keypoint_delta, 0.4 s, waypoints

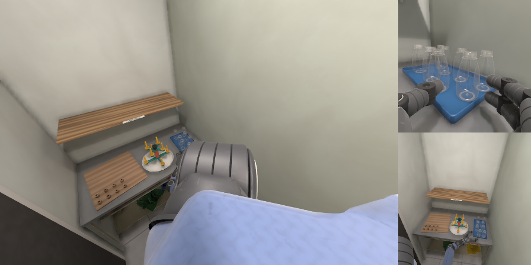R -117 913 858, 20 7 98, 98 1 -21, 70, tips 0 -47 177, 15 45 178, -15 46 178. Base. Head -77 38. Camera 1760, 0 62 79, 100 0 0

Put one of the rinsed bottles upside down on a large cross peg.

R501503505504500502511500494t500500500i500500500m500500500 B500500500
